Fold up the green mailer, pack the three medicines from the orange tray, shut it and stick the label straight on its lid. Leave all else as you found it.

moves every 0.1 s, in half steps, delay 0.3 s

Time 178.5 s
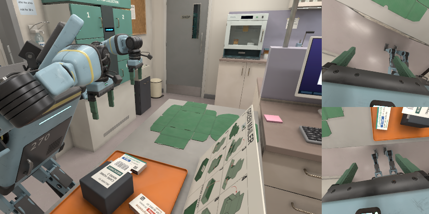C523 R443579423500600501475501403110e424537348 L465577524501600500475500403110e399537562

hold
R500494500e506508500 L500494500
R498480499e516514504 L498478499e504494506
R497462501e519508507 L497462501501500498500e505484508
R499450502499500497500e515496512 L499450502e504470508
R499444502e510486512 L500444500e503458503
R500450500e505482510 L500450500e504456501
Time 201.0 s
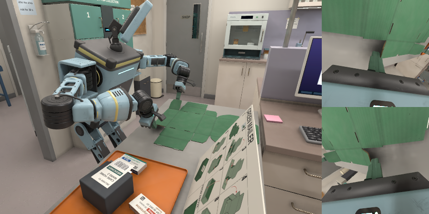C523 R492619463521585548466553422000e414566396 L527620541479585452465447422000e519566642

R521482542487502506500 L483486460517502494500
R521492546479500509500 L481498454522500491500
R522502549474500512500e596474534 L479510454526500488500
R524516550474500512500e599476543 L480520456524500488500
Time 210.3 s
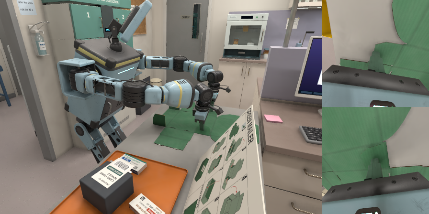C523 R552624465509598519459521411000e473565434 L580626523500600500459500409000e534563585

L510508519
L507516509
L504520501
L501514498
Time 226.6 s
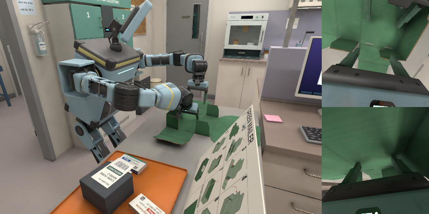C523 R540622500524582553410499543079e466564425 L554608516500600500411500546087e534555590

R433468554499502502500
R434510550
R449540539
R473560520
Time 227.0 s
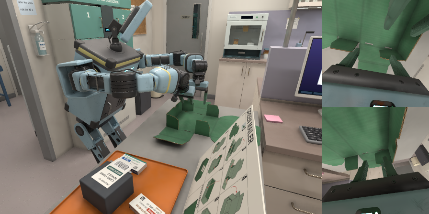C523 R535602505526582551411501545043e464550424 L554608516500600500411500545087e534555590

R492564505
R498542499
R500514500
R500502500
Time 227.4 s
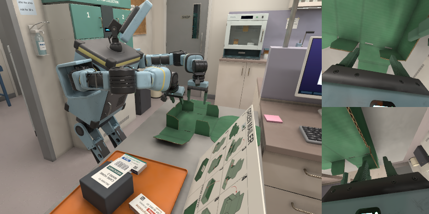C523 R524608513526582551411500546043e464549424 L554608516500600500411500545087e534555590

hold
hold
hold
R500500500500500500460
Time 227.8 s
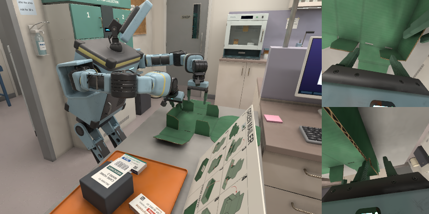C523 R524613513526582551411500546043e465552424 L554608516500600500411500545087e534555590

R500500500500500500460
R500500500500500500465
hold
hold
L502508501
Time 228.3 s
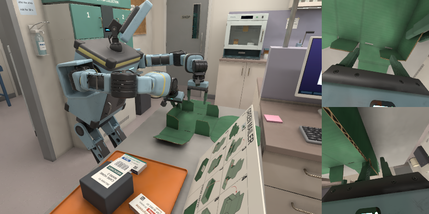C523 R524613513526582551411500546021e465552424 L554608516500600500411500545087e534555590

hold
hold
R499504502 L508496496
R499512502 L518476492e498482489
R499514502 L541468481e496478471
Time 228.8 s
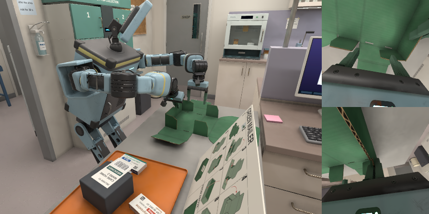C523 R524613513526582551411500546002e465552424 L554608516499600500411499545088e534555590

L566480467e494492442
Re502504501 L579498459e489502421
L575506460
L566510467
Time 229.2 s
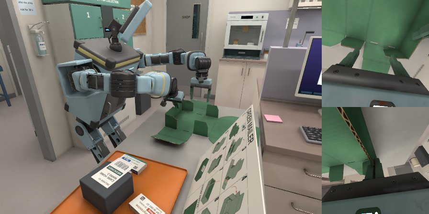C523 R524613513527582551411501546002e465552424 L560603513500600500411500545087e534552587

L552512475
L529508485
L510504495
L504502500500500500500
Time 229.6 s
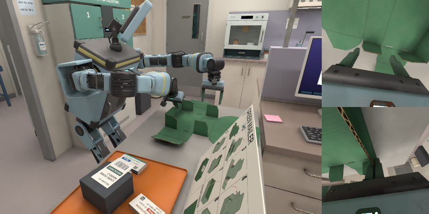C523 R524613513527582551411500546002e465551424 L575604505500600500411500545087e530553570

hold
hold
L500530500500502500500
L497558503500506500500
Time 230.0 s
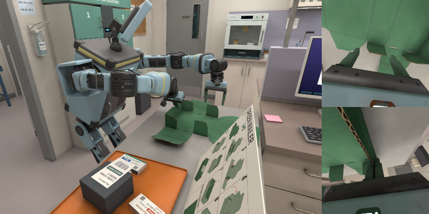C523 R524613513527582551411500546002e465551424 L577605504500600500411500545087e528554564

L494566504
L492550505
L487526506
L484502509e508492531
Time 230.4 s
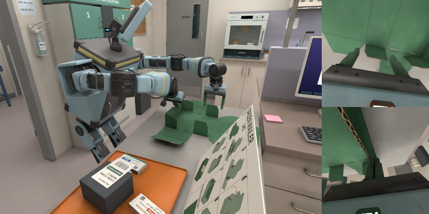C523 R524613513527582551411500546002e465551424 L576613504500600500412500548087e529557565

L483484511
L483478511
L479478511
R503516499500500500500 L476476512
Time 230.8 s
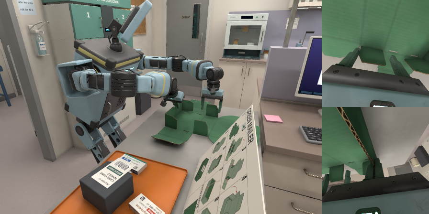C523 R524613513527582551411500546002e465551424 L574616506501600500412501548088e531560570

L470474517
L465474519
L474486514
hold
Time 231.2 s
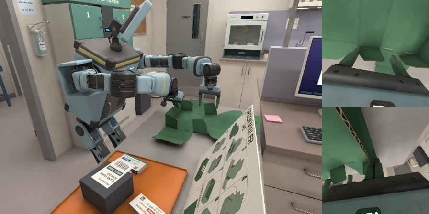C523 R524613513526582551411500545002e465552424 L570611508502600499412502548089e532557576

hold
hold
L479498516502498505473
L462490528502494505500
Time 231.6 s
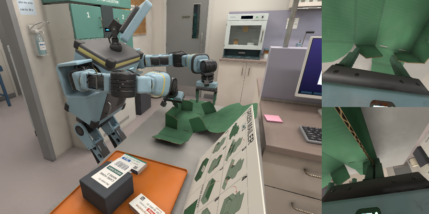C523 R524613514526582551411500545002e465552424 L566607510502600499412502548089e533554581

L451494533e505490544
L452508527
L458516521503500503500
L465518519
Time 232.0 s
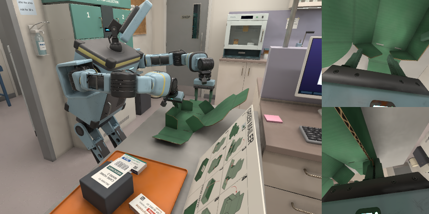C523 R524613514526582551411500545002e465552424 L562605513502600499411502545064e534553585

L470520517
L474520512
L482516502
L490512492
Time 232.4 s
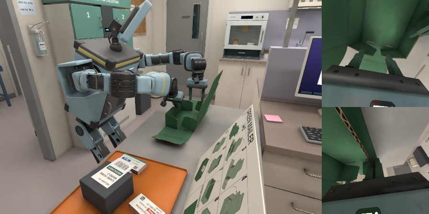C523 R524613514526582551411500545002e465552424 L553606518502600499411502545062e534553592

L494512487
L497514490
L500516494
hold
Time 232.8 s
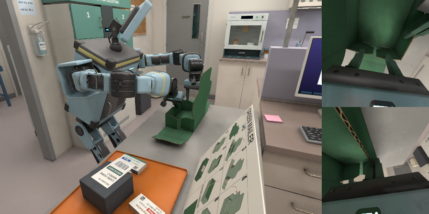C523 R524613514526582551411500545002e465552424 L550608518501600500411502545061e534554594

hold
hold
R505516498499502502513
hold
